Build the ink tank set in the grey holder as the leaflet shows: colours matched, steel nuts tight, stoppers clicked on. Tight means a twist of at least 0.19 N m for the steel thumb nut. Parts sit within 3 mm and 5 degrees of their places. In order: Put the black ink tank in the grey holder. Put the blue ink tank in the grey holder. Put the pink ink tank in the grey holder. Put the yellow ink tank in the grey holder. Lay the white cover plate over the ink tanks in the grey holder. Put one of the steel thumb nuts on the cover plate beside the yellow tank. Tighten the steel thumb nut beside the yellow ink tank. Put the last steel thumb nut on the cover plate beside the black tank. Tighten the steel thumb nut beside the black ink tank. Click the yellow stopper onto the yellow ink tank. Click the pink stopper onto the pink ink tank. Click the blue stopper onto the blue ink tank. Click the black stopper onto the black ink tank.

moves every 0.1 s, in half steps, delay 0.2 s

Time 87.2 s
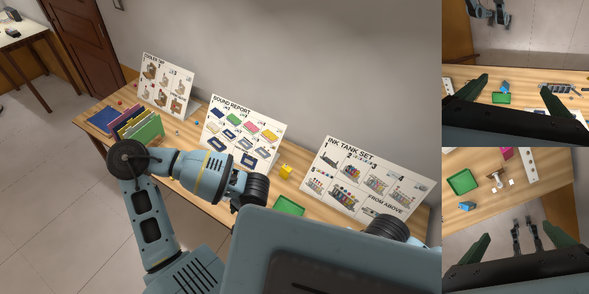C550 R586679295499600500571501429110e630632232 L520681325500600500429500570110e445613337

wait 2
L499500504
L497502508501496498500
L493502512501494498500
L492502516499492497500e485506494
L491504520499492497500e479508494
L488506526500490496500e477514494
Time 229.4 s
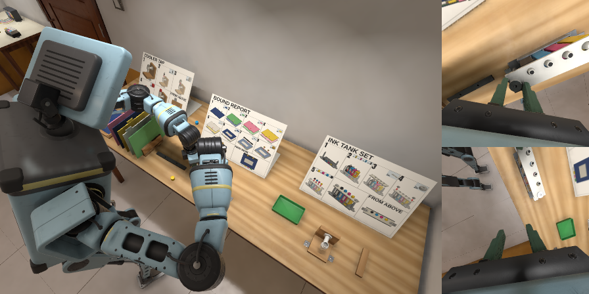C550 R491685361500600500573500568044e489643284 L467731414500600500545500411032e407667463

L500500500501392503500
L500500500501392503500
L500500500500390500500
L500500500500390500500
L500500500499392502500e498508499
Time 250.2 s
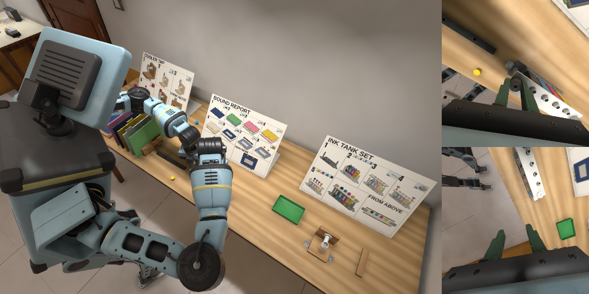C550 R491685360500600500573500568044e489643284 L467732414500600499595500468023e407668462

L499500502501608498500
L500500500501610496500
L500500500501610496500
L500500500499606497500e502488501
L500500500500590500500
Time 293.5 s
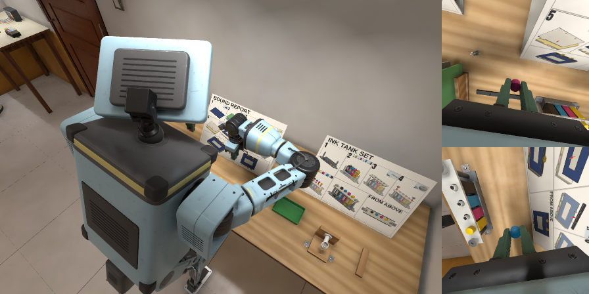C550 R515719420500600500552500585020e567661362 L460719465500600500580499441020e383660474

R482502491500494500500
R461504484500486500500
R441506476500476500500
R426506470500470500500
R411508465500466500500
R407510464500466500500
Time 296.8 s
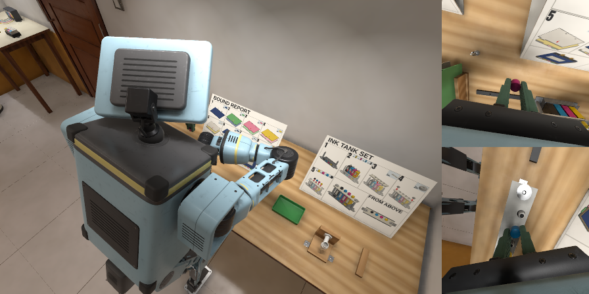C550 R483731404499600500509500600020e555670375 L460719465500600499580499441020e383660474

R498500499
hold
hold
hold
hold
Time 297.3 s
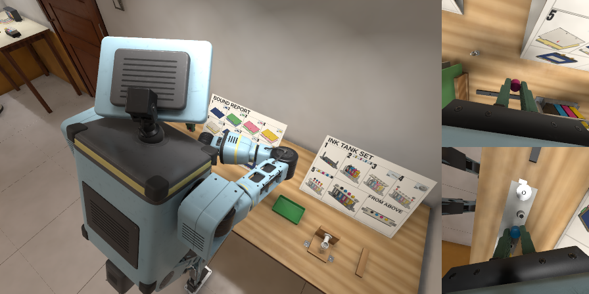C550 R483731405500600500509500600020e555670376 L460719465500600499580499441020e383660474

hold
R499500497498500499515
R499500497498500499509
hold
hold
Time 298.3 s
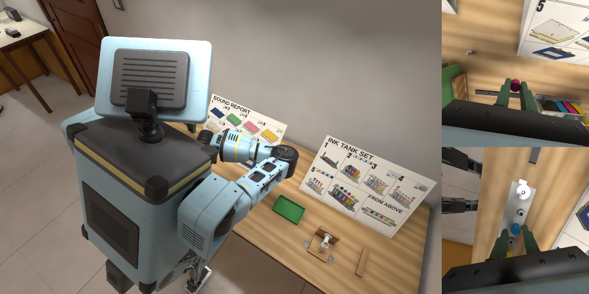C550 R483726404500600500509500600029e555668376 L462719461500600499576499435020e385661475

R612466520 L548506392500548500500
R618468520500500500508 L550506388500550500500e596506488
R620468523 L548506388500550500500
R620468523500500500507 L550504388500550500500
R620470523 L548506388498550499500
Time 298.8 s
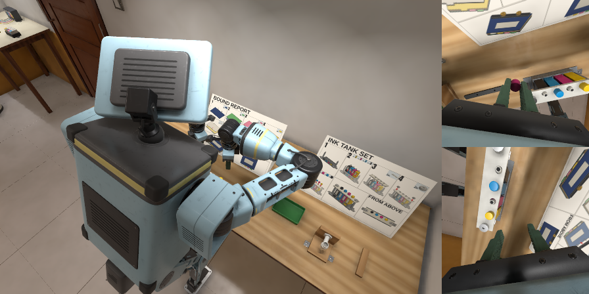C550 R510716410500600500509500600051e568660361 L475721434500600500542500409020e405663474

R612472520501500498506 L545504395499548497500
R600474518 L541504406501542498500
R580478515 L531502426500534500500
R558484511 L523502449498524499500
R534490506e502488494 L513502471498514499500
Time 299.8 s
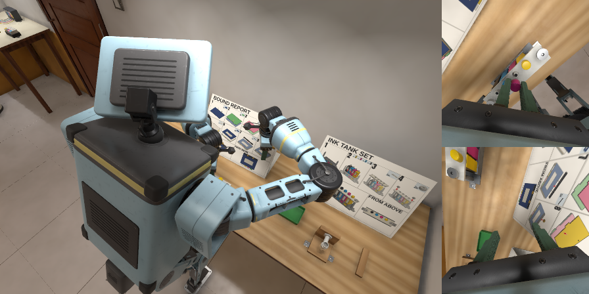C550 R546707417500600500509500600069e575652345 L490722401500600500491500400020e439666459

hold
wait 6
L503500499
hold
L500500500
hold
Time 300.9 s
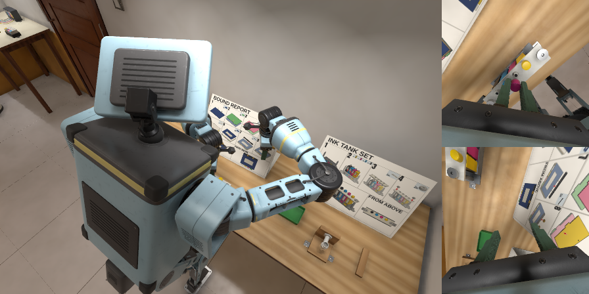C550 R546707417500600500509500600066e575652345 L490722400500600500491500400020e439666459

hold
L503504499
L504508500
L505512498503500499500
L505512498
L503510499
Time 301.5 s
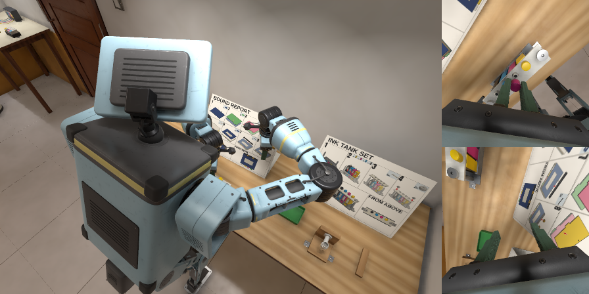C550 R546707417500600500509500600066e575652345 L490724400500600500491500400020e440667459

L504510500
L504510500
L503510499
L503512499
L503512499
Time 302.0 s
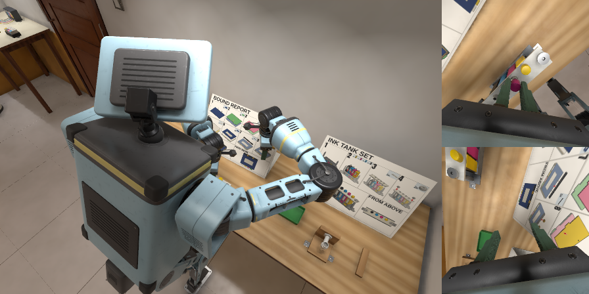C550 R546707417500600500509500600066e575652345 L491726400500600501491501400020e441668458

L500512500
L500510500
L500510500
L500512500
L500512500
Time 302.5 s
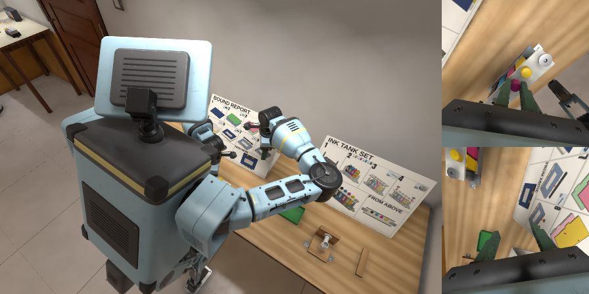C550 R546707417500600500509500600066e575652345 L492729400500600501491501400020e441670458

L501512498
L501512498
L500500500
hold
hold
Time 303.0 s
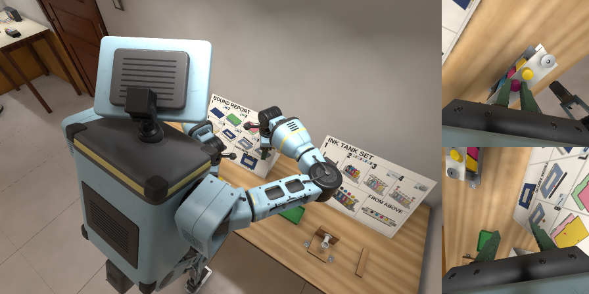C550 R546706417500600500509500600066e575652345 L492731400500600502491502400020e441671457

hold
hold
hold
L501498498500500500515
L501498498500500500509
L501500498
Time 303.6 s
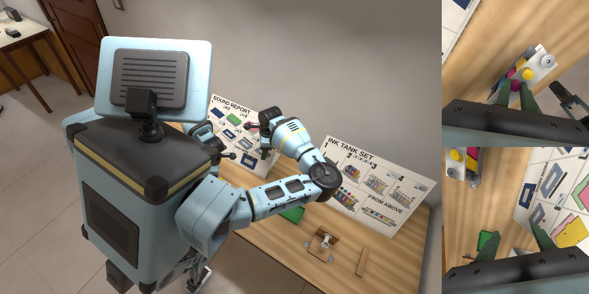C550 R546707417500600500509500600066e575652345 L492731400500600501491501400020e440671457

hold
L500498500
L499476502
L493458508501498498500
L469462533501492496500
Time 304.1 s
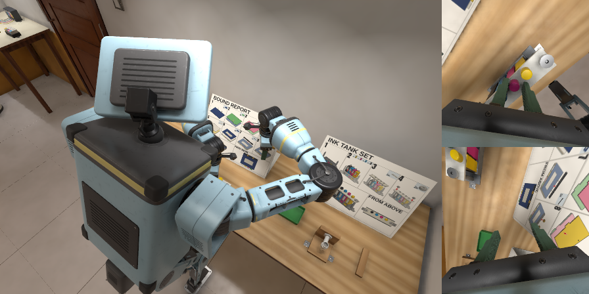C550 R546707417500600500509500600066e575652345 L492731400500600501491501400029e441671457

L439480561500486496505
L420492579498482493500
L413498585499480491500
L413500587501478492500
L413500585501478492500
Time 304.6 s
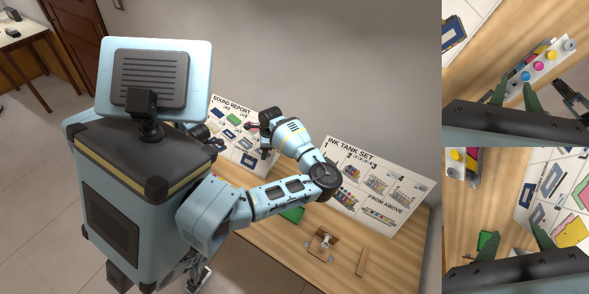C550 R546707417500600500509500600066e575652345 L478724413505600501502501400034e426667467

L413500585501480492500
L413500587501480492500
L412500589503480492500
L414500590503480492505
L417502591503478492500
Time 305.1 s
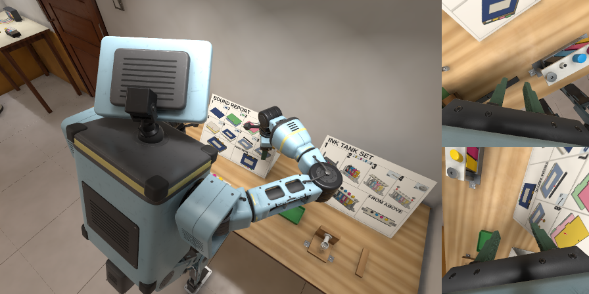C550 R546707417500600500509500600066e575652345 L452724439514599504524501403034e376663473

L426504596503476491500
L456508607505476491500
L489514617505474491500e464486482
L527522617505476491500
L555524612505476491500
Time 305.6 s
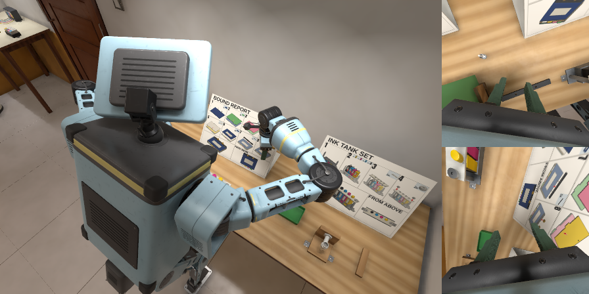C550 R546706416500600500509500600066e575652345 L436725463520597510542501409039e350659463

L571526603505478491500
L575524602505480491505
L575524602505480491500e577518528
L574526600505478491500e583516524
L576526600507478492500
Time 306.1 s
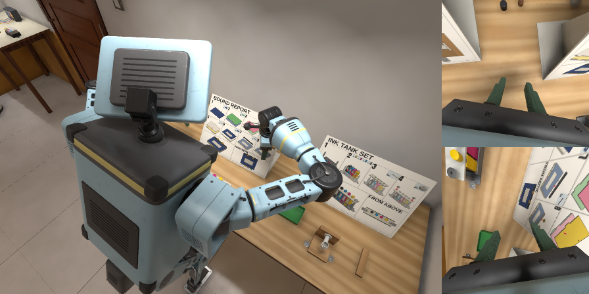C550 R546707417500600500509500600066e575653345 L453732495525595519561500421044e365663470

L578524601507480492500
L577528599507480494500
L575524598508478495500
L567522589508480495500
L559520577507484494500
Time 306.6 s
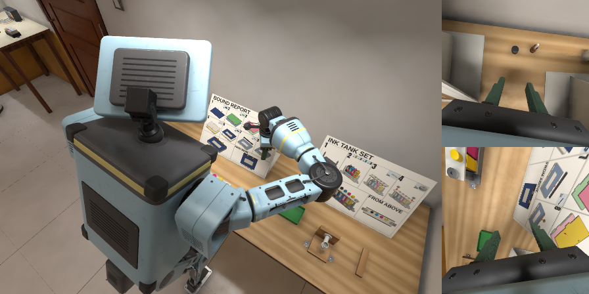C550 R546707417500600500509500600066e575652345 L470738520526592528574500433044e385668473

L545516557506488496500
L532510535505492498500
L519506518503496499500
hold
hold
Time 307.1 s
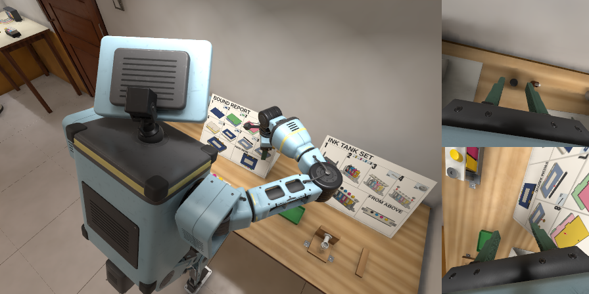C550 R546707417500600500509500600066e575652345 L481742536525590536582500442044e407673471

hold
L501500498
hold
hold
L499518502500500500496
L499534502500500500493
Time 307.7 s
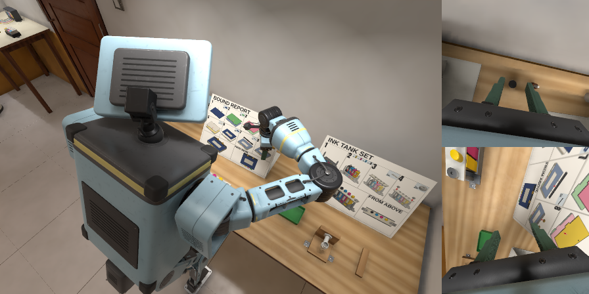C550 R546707417500600500509500600066e575652345 L482742536525590536582500442044e409673471

L500542500
L499536502
L498534499
L500528500
L500516500
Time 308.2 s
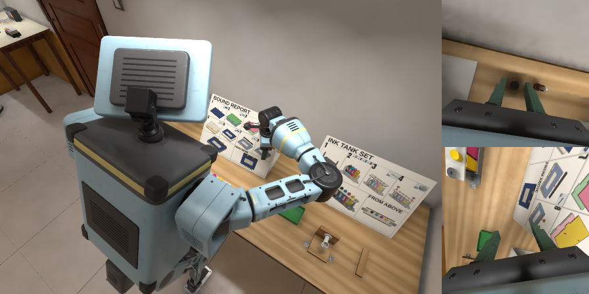C550 R546707417500600500509500600066e575652345 L482751537525590536582500442037e412677468

L500506500500500500503
hold
L500498500500500500467
hold
L500500500
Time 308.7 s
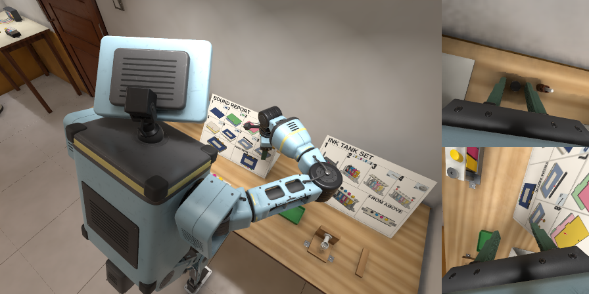C550 R546707417500600500509500600066e575652345 L482753537525590536582500442037e414679467

hold
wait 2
L501478498e487482512
L498458493500502500500
L492454469500510500500
L483464443500520500500
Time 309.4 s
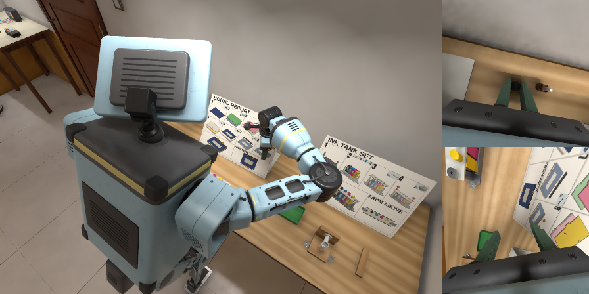C550 R546707417500600500509500600066e575652345 L482752536525590536582500442019e413678468

L477470423500528500500
L473470405498536499500
L472470392498540499500
L467470386498542499500e416474501
L466470383497542501500
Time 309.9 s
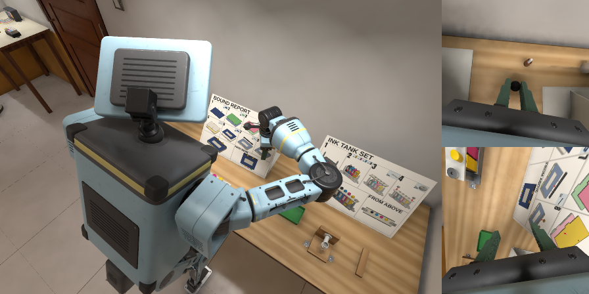C550 R546707417500600500509500600066e575653345 L477741518533590530566501425019e387671473

L466468383497542501500
L466470383500544500500
L466470383500544500500
L466470383498542499500
L467470381498542499500
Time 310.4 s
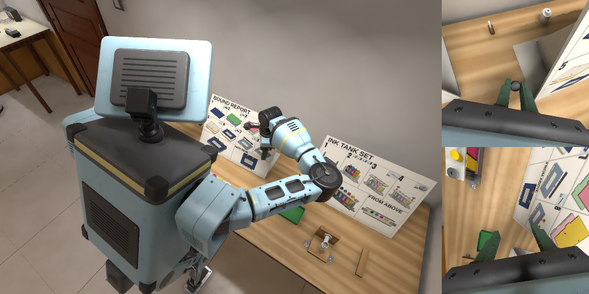C550 R546707417500600500509500600066e575653345 L468733487542590515532501405019e369665471

L467470381499544502500
L469470382499544502500e475482493
L475472382500544500500e486486497
L491476379498546499500e511492506
L509484378497546501500e545506517
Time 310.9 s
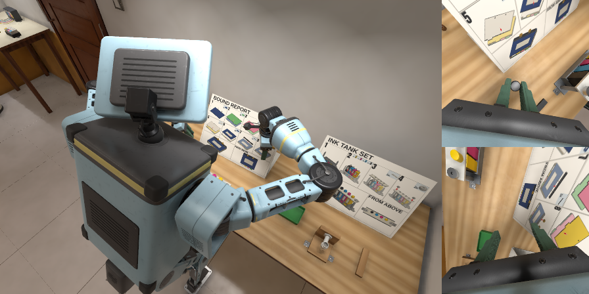C550 R546706417500600500509500600066e575652345 L460725455544590498494501400019e360661468

L533488382500546500500e581512523
L545494391500544500500
L547496407498538499500
L543500424498530499500
L533500446500520500500
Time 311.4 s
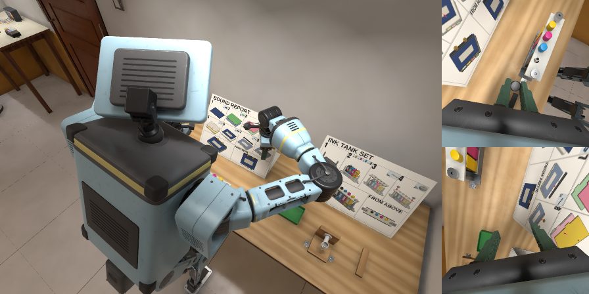C550 R546706417500600500509500600066e575652345 L465721427540590482458501409019e375663473

L521498467500512500500
L507498486
L501500496
hold
hold
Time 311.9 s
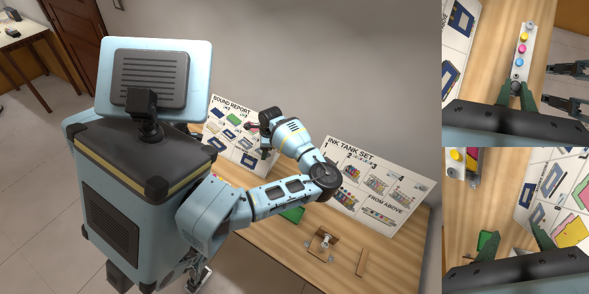C550 R546707417500600500509500600066e575652345 L473721414536590475443500418019e391666474

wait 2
L503504497
L507506494
L508508495
L508508495
L508508495
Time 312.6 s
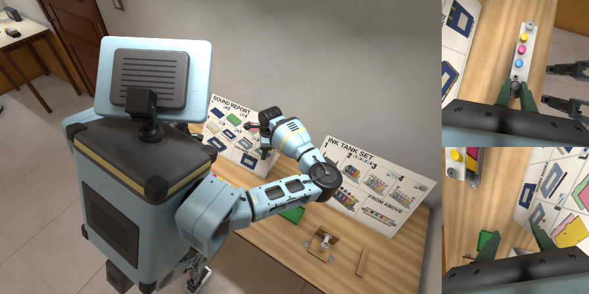C550 R546707417500600500509500600066e575652345 L474722413536590475443500418019e392667474

L506506496
L506506496
L507508494
L507508494
L507508494
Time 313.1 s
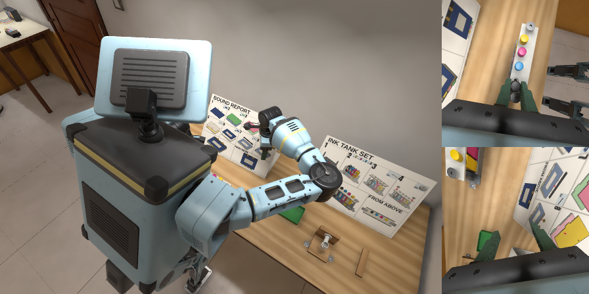C550 R546707417500600500509500600066e575652345 L476724412536590475443500418019e395668474

L506508496
L506510496
L506510496
L505510498
L503510499
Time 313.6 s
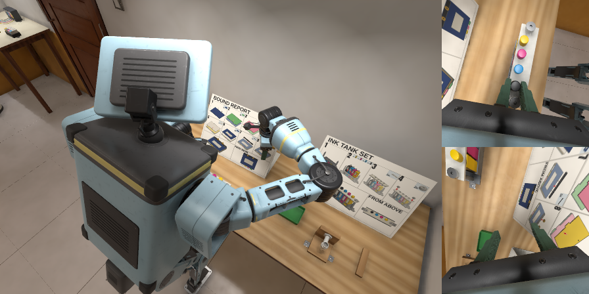C550 R546707417500600500509500600066e575652345 L477727411536590475443500418019e397670473

L500512500
L500512500
L500512500
L500510500
L500510500
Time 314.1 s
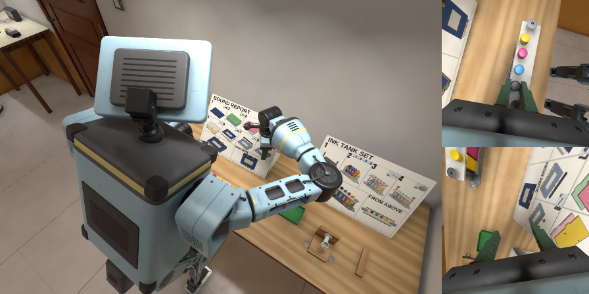C550 R546707417500600500509500600066e575652345 L478730410536590475443500418019e398672472

L500512500
L500514500
L500500500
hold
hold
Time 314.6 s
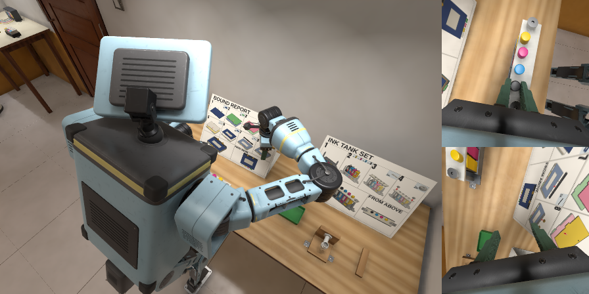C550 R546707416500600500509500600066e575652345 L478731410537590475443500418019e398673472

hold
hold
hold
L500500500500500500515
L500500500500500500509
hold
